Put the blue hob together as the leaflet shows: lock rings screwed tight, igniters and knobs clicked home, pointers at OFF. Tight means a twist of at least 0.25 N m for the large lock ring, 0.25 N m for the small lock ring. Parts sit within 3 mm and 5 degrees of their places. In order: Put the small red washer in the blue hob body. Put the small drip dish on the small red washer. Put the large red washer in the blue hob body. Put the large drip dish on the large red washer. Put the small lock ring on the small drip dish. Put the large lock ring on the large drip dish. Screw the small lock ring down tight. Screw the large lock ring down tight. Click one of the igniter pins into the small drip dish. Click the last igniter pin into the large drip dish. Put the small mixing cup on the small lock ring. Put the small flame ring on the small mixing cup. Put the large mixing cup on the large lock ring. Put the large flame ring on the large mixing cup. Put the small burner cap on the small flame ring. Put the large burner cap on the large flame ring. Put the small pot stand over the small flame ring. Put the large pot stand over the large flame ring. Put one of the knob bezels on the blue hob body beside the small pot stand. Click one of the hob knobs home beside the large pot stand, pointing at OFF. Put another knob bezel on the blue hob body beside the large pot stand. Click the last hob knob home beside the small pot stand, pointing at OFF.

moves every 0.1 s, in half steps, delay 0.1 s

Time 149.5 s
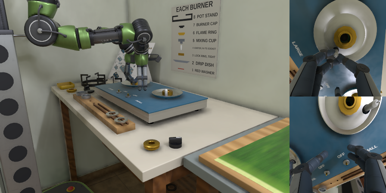C516 R496553481499600500506500400048t500467645i512532647m488532646e413495444 L486555520500600501598500522000t500505643i512486646m488502642e383492526

L498494500t500485492i500519493m500505497
L498490500t500488494i500517494m500503499
L498486500t500489495i500515495m500502499
L500484500t500490495i500514495m500501499
L498500498t500491496i500513496m500501500
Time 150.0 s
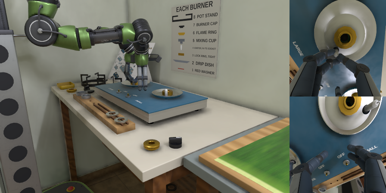C516 R496553481499600500506500400048t500467645i512532647m488532646e413495444 L486554520500600500598500522000t500506644i512486647m488500643e383492526

Lm500501500
Li500513495
hold
hold
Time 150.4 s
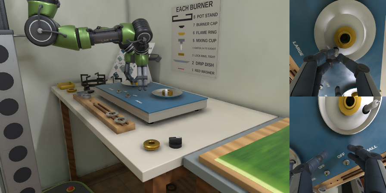C516 R496553481499600500506500400048t500467645i512532647m488532646e413495444 L486554520500600500598500522000t500506644i512486647m488499644e383492526

hold
Lt500495498i500507498m500501500
Lt500499500i500501500m500501500
Lt500501500i500499500m500499500
Lt500503500i500498500m500497500
Lt500504500i500497500m500495500
Lt500507500i500495499m500490501
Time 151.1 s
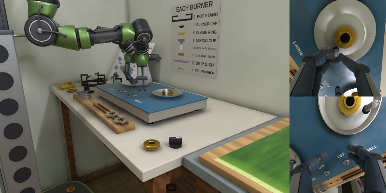C516 R496553481499600500506500400048t500467645i512532647m488532646e413495444 L486554519500600500598500522000t500508645i512484647m488499644e383492526

Lt500507500m500489502
Li500499499m500491502
Lt500503501i500503500m500494502
Li500504500
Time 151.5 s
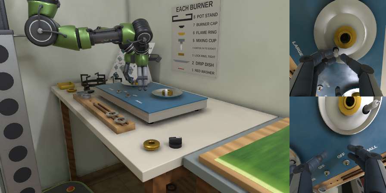C516 R496553481499600500506500400048t500467645i512532647m488532646e413495444 L486555519500600500598500522015t500515645i512480646m488488645e383492526

L498498498m500498501
L498496498
L498494498m500499500
hold
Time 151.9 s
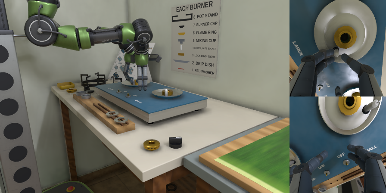C516 R496553481499600500506500400048t500467645i512532647m488532646e413495444 L486554519500600500598500522016t500517646i512483646m488485647e383492526

Li500501500
hold
hold
L498478500498500500500
R496498503 L494458503t500504500i500497500m500496500
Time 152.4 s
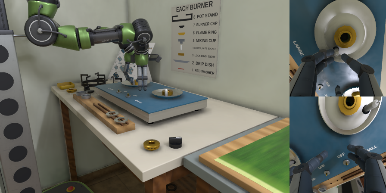C516 R496553481499600500506500400048t500467645i512532647m488532646e413495444 L486554519500600500598500522016t500517646i512483647m488484646e383492526

R484492513 L484444513498498500500t500513500i500488500m500487500
R469488528500498500500 L466444527t500520500i500480500m500480500
R441488554500496500500 L437456546500490500500t500518500i500482500m500482500
R414492575500492500500 L410470561500482500500
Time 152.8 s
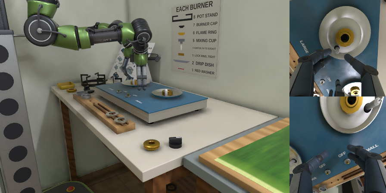C516 R494552483499600500506500400048t500467645i512532647m488532646e412494443 L484547521500600499597500522039t500529646i512473647m488473647e381493526

R386496588500486500500 L382484568500470500500
R366496590500482500500 L366492567500460500500
R350498582502478500500 L358496559500450500500
R342500572502474500500 L354498547500444500500m500499500
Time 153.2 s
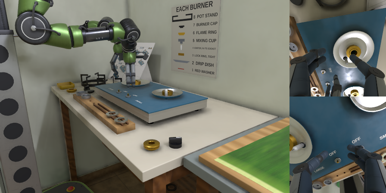C516 R480551495499600499512499401048t500467645i512532647m488532646e407492435 L469544530501600499594500535060t500539646i512462647m488463646e366496529

R336500557502472500500 L351498531500440502500
R331502541502472502500 L350498515500442502500
R328510525502476502500 L348500501502448502500
R331522511502480502500 L350500489502456502500
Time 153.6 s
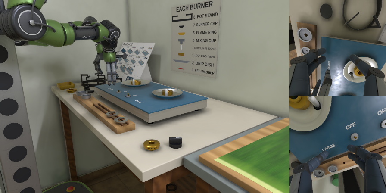C516 R455552506500600499525499403048t500467645i512532647m488532646e410489419 L446543536501600499579500561060t500539646i512462647m488462646e346496529

R352538501 L365506482502468500500
R381552493502492502500 L386514478500478500500
R422554494 L421536482
R456548494 L453554488
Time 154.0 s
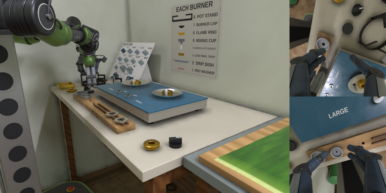C516 R432556507500600500533499406048t500467645i512532647m488532646e424486407 L424544534501600500565499576060t500539646i512462647m488462646e327492533

R481532497 L479558496
L491550498
L496532499
R498502498
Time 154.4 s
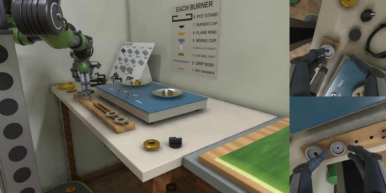C516 R426562506500600500534500406048t500467645i512532647m488532646e429486406 L419552533501600500563500577060t500539646i512462647m488462646e323490535

hold
hold
hold
hold
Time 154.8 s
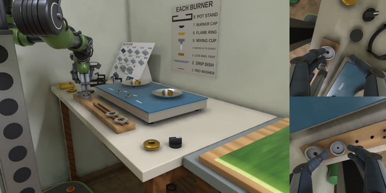C516 R426563506499600500534500406048t500467645i512532647m488532646e429486406 L418554533501600499563500577060t500539646i512462647m488462646e323490535

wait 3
R500500500 L502500500
hold
hold
L502500500
R500500500
hold
hold
R502512502
R502524502500500498500
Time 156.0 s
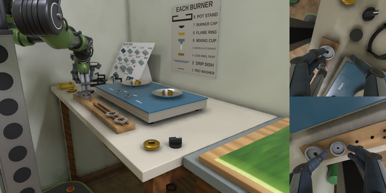C516 R426563506499600500534500406048t500467645i512532647m488532646e429486406 L419554533501600499563500577060t500539646i512462647m488462646e323490535

R502532502
R502530500t500504500i500496500m500496500
R500522500t500505500i500495500
Ri500495500m500495500
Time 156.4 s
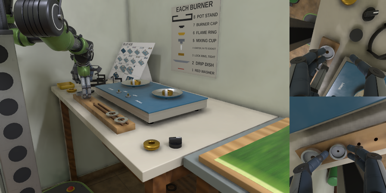C516 R427567506500600500534500406045t500469645i512530647m488531646e429487407 L419554533501600499563500577060t500539646i512462647m488462646e323490535

Rt500501500i500495500m500496500
Rt500502500i500498500m500499500
R500502500t500507498i500496499m500496499
R500498500t500512497i500493498m500494499
R500482500m500493498
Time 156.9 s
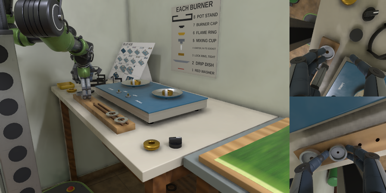C516 R426568506500600500534500406040t500471645i512527647m488528646e429487408 L419554533501600499563500577060t500539646i512462647m488462646e323490535

R502460500i500492498m500492498
R513432502m500491498
R529412503
R560408503500506500500
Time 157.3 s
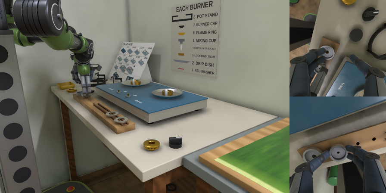C516 R427562507500600500534500406039t500472645i512527647m488528646e427486406 L419554533501600499563500577060t500539646i512462647m488462646e323490535

R592416503498514500500
R620434500498526500500
R638450497500538500500
R643468490500550500500
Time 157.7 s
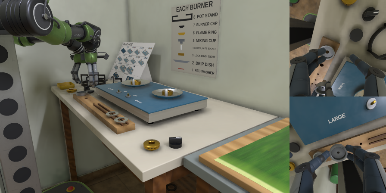C516 R439550507500600500528500404039t500472645i512527647m488528646e418487409 L419554533501600499563500577060t500539646i512462647m488462646e323490535

R644480486500560498500
R640490478500568498500
R637496473498572498500
R634500467498574498500
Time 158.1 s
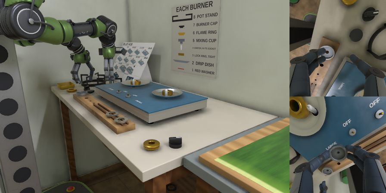C516 R463546505499600500495500400039t500472645i512527647m488528646e407490422 L419554533501600499563500577060t500539646i512462647m488462646e323490535

R631500462500576498500
R628500456500576498500
R627500452500576498500
R628500446500572498500
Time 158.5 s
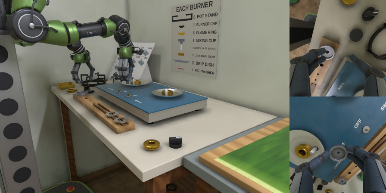C516 R484546499499600500457500410039t500472645i512527647m488528646e408492432 L419554533501600499563500577060t500539646i512462647m488462646e323490535

R629500438498568498500
R629500430498560498500
R627500426500552498500
R615500426500540498500
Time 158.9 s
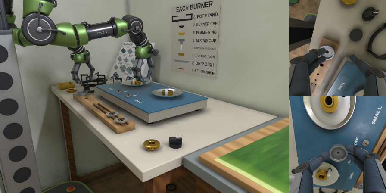C516 R503546490499600500428499430039t500472645i512527647m488528646e415495441 L419554533501600499563500577060t500539646i512462647m488462646e323490535

R598502433500528498500
R572506448
R546508465
R525508479
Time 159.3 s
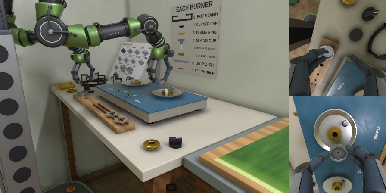C516 R517547481499600501419500442039t500472645i512527647m488528646e421496445 L419554533501600499563500577060t500539646i512462647m488462646e323490535

hold
hold
hold
hold
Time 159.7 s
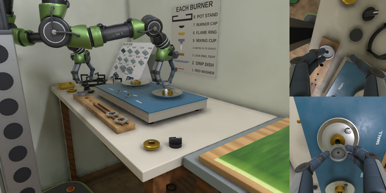C516 R521548478500600500418500442039t500472645i512527647m488528646e423496446 L419554533501600499563500577060t500539646i512462647m488462646e323490535

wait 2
R500498498
R503498493
R504498489
R506498487
R506498487
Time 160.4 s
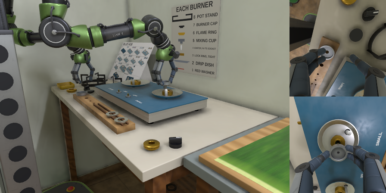C516 R521548477500600500418500442039t500472645i512527647m488528646e423496446 L419554533501600499563500577060t500539646i512462647m488462646e323490535

R508498486
R508500486
R508500486
R506502489
